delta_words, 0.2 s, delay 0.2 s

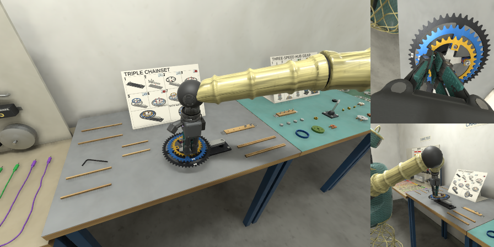R 19 448 448, 0 100 0, -23 0 97, 8. Base. Camera 1384, 0 59 81, 100 0 0

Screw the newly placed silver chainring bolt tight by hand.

R down 1 away 1 ccw 5 open 10 B500500500
